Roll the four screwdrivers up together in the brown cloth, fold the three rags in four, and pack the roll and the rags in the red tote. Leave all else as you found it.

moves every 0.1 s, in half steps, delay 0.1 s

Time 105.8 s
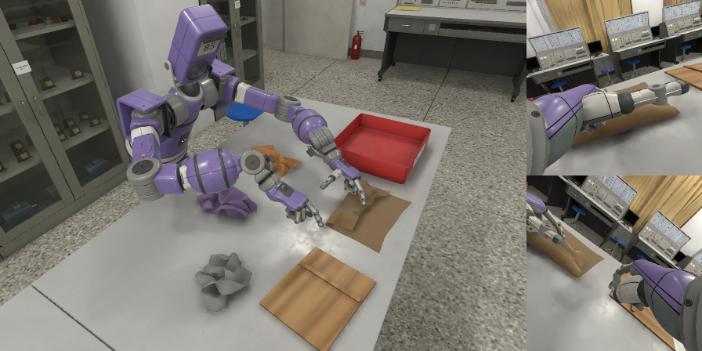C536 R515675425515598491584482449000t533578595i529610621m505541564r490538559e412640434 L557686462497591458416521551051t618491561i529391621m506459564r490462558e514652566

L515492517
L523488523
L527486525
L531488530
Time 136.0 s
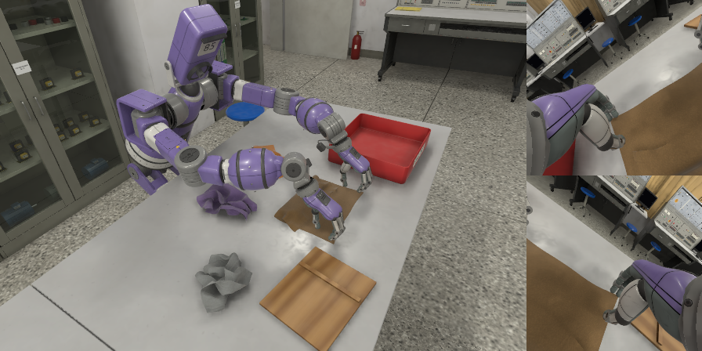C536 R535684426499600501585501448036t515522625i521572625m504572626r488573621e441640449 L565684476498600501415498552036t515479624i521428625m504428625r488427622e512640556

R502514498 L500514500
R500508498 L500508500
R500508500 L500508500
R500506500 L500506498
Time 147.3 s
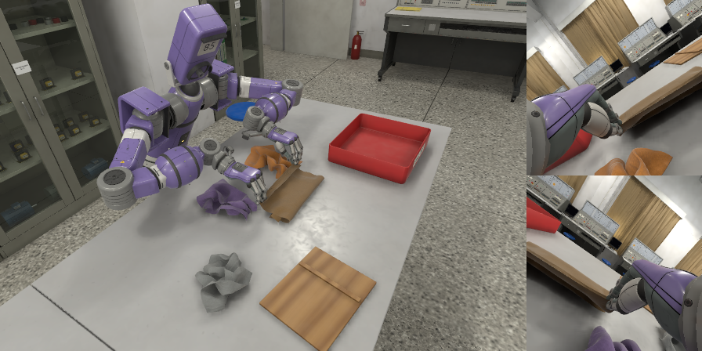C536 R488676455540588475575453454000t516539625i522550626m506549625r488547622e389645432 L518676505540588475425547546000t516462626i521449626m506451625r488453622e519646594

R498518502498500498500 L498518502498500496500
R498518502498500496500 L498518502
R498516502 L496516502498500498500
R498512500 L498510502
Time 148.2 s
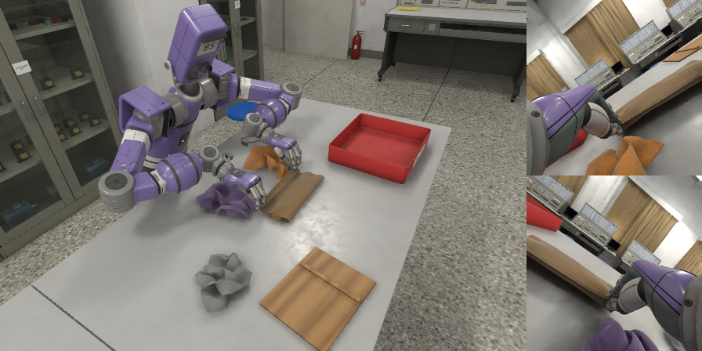C536 R487681455542587474574450455000t516539625i522550626m506549625r488547622e388649432 L517681506542587474426550545000t516462626i521449626m506451625r488453622e518650594

Rt499464501i500541502m498543503r497542503 Lt499535501i500464503m498458503r496452502
Rt500451499i498549499m499545501r499545499 Lt500549499i500451499m500454502r500455499
Rt500454497i498538497m500530498r501530497 Lt500546498i500460497r502471497
Ri499522496m501518497r503513497 Li500479496m500482497r503487497
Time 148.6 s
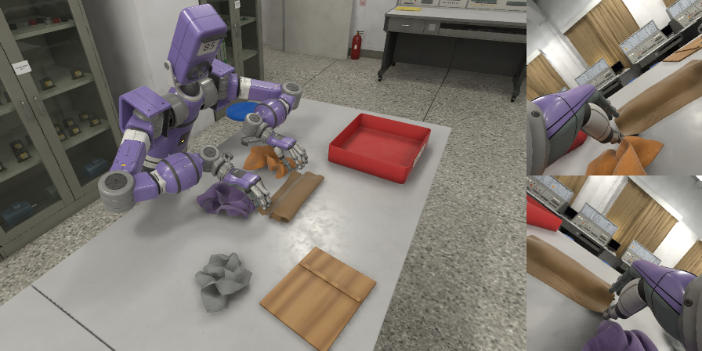C536 R487681455542587474574450455056t515513627i522581629m503586628r485586626e388648432 L517681506542587474426550545057t515488627i521417629m504415629r484411625e518650594

Rr502509497 Lr502492498
Rt500493498 Lt501508498
Rt500493498 Lt501507498m500498499r500497499
Lt501507498
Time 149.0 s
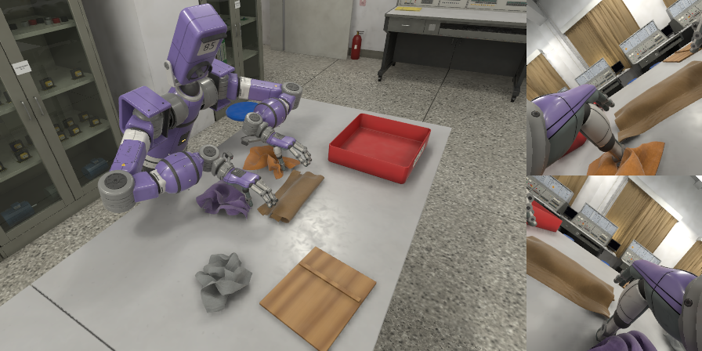C536 R487680455543587474574450455094t515493624i521602626m504603626r487603622e388648432 L517680506542587474426550545095t515507624i521398625m504397626r488397622e518650594

Rt500493498 L500506500
Lt501506498
R498504502t500494498 L498506500
R494502504 L494504504
R492500506t500495498 L490500505
R490496505 L490498505
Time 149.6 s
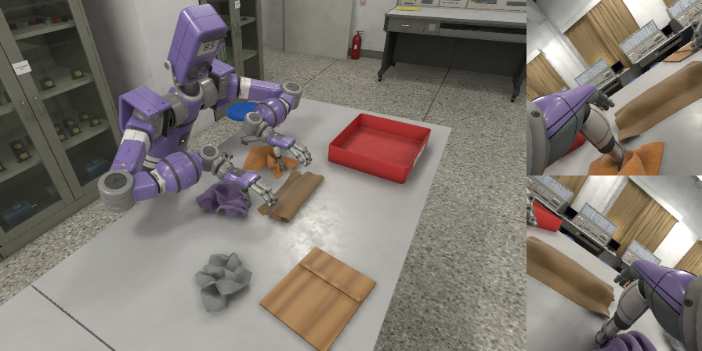C536 R487680456542587474574450455096t515489623i521602625m504604626r487604621e388648432 L516680506542587474426549545096t515511623i521398625m504396625r487396622e518650594

R490494505t501499499 L492496506
R492490506500500500500t500502502 L492492506502500500500t500501499e502490496
R494486504502500504500t501503502 L494486504502500502500t500498501e504484496
R496482502504500506500t500503502e502480496 L494482502504500504500t499496501
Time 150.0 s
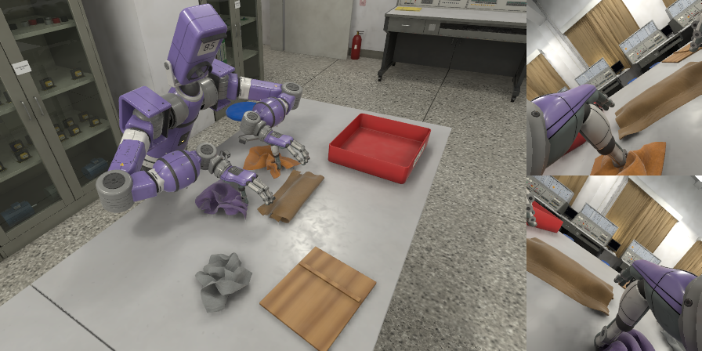C536 R485679457542587474574450455096t516487622i521602625m504604626r487604621e387648432 L515679507542587474426549545096t516514622i521398625m504396625r487396622e518649594

R498480502504500506500 L498480502504500506500
R500478500504500508500 L500476500504500508500t500497501
R506476496505500510500 L508476496505500510500
R516474491509500512500 L517474489509500514500
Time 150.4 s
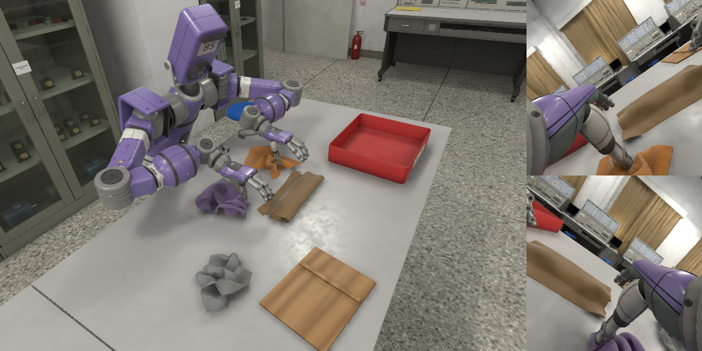C536 R484675457537590477577456453096t516490624i521602625m504604626r487604621e389643431 L514675507537590477423544547096t515510623i521398625m504396625r487396622e519645593

R523474485511500517500 L523472485511500517500
R527472483511500517500 L527472483509500516500
R525472485509500514500 L525474485509500514500
R521478489507500512500 L521478487507500512500
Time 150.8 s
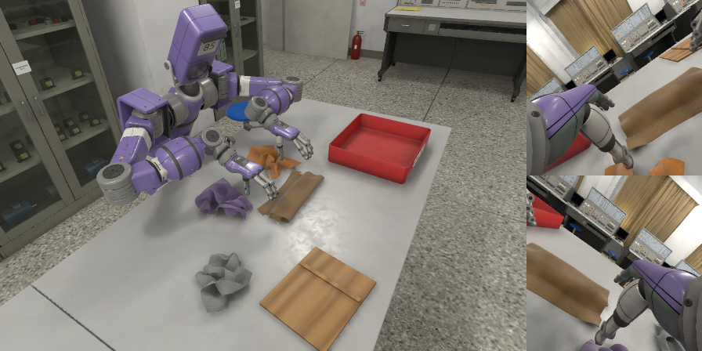C536 R488669455527595484581468450096t516490624i521602625m504604626r487604621e394639431 L518669505527595483419532549096t515510624i521398625m504396625r487396622e520640592

R514486493504500508500 L512484493506500508500
R506492496502500504500 L506492496
hold
hold
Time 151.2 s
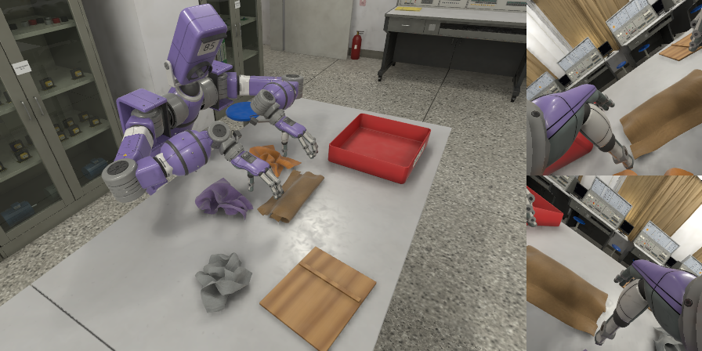C536 R491667453522597487583474450096t516490624i521602625m504604626r487604621e397638431 L520667504522597487418526550096t515510624i521398625m504396625r487396622e520638591

hold
R510504501504500502500 L504504490500500504500
R522508503508500504500 L507508480500500508500
R534512506512498505500 L512512469499502512500
